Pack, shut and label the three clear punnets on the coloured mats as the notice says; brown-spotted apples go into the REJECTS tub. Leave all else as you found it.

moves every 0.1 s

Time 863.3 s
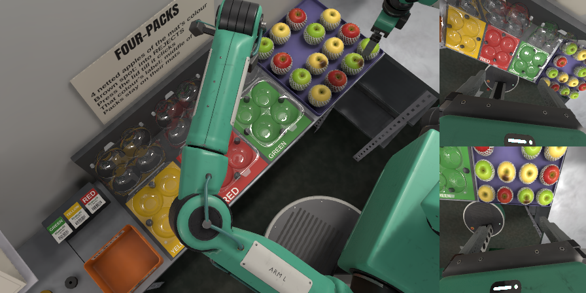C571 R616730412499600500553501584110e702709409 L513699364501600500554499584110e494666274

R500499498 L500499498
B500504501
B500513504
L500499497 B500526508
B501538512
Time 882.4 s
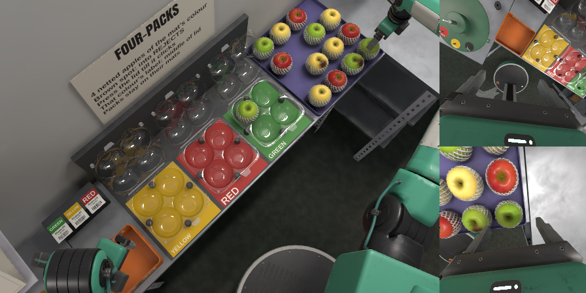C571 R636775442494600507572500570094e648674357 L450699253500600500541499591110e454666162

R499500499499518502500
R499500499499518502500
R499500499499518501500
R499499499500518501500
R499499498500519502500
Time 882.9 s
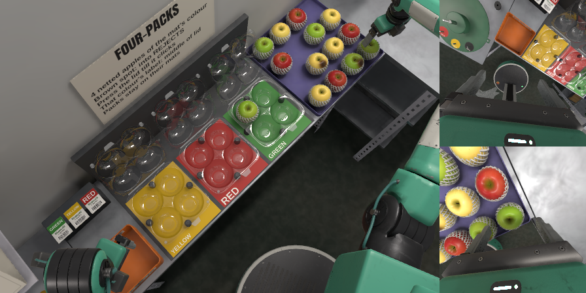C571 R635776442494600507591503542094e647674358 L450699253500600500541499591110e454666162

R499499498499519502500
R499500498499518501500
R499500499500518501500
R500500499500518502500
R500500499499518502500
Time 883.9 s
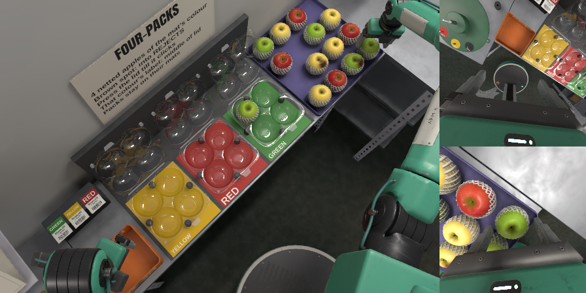C571 R634787442494600506600506498086e644678361 L450699253500600500541499591110e454666162

R500507498501500500496
hold
R501498498500499500497
R501498499
R500499499500500500496
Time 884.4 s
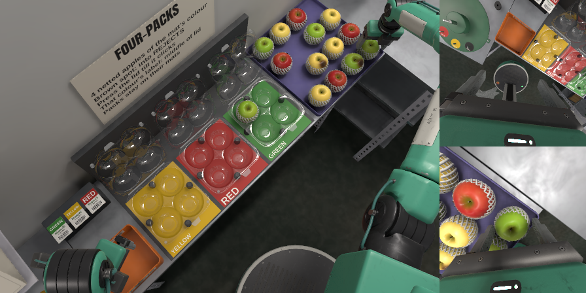C571 R634788442494600506600506499075e644680361 L450699253500600500541499591110e454666162

R500499499
R501498499500500500496
hold
hold
R500491498
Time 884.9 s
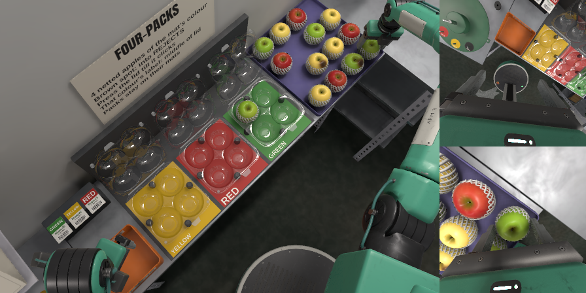C571 R634788442494600506600506498074e644680361 L450699253500600500541499591110e454666162

R500478498500500501496
R498464496
R493453491
R486455486501498500500
R481467482501494500500
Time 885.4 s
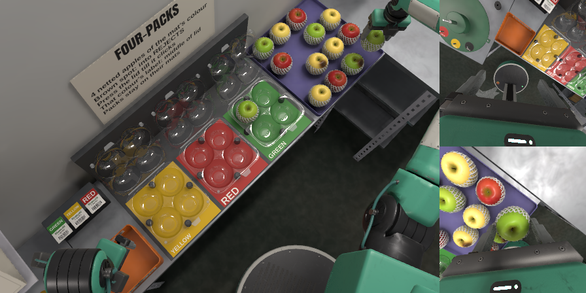C571 R630769439494600507600506501073e646667356 L450699253500600500541499591110e454666161

R478482481500489500500
R477490481500485499500
R474496478500482499500
R468497473500482500500
R464498469500482500500
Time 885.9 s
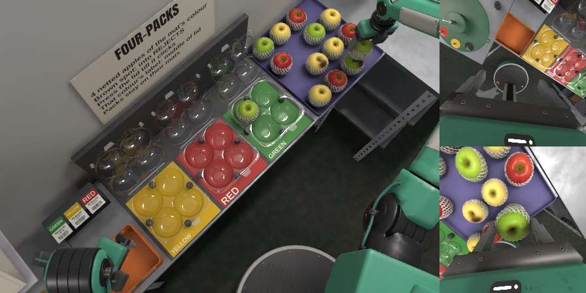C571 R615766427493600505595505529073e647659351 L450699253500600500541500591110e454666162

R462498468500482500500e495488496
R462499468500481500500
R462499469500481499500
R462499469501481500500
R462499468501482500500
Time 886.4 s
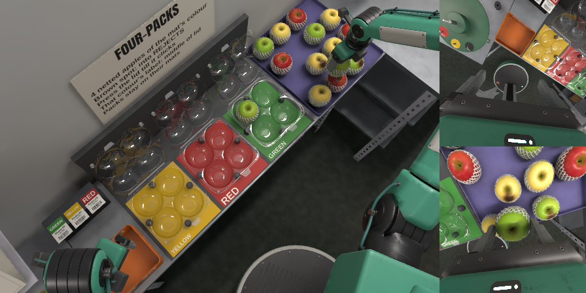C571 R595766411492600504580503560073e644653349 L450699253500600500541500591110e454666162

R462498468500482500500e490495502
R462498467500482499500
R462498469500482499500
R461499468500481500500
R462499468500481500500
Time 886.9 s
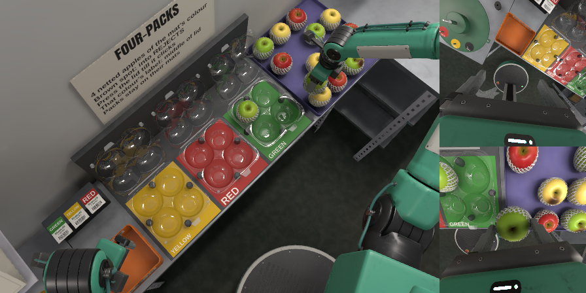C571 R575766394492600502555502583073e639651350 L450699253500600500541499591110e454666162

R462499468501482500500e487503509
R462499468501482500500e484505511
R462499468500482500500e485508512
R463499469500481499500
R465499471500481499500
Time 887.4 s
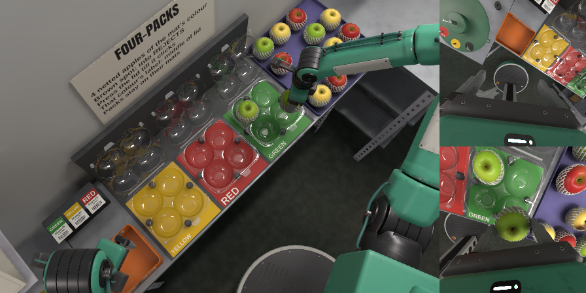C571 R556766378493600501525500597073e632653355 L450699253500600500541499591110e454666162

R470500474500482500500
R477501479500482500500
R479508481501485500500e484515514
R477521480e476520518
R480530482500498500500e475524519
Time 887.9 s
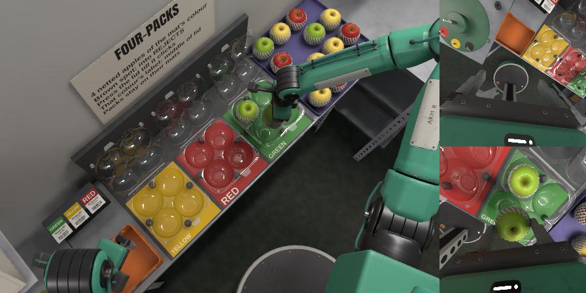C571 R543772367493600501502500600073e624661362 L450699253500600500541499591110e454666162

R490532490e482524515
R498528497e488520511
R502522499e492516508
R502513499e494511505
R501506499e496506503
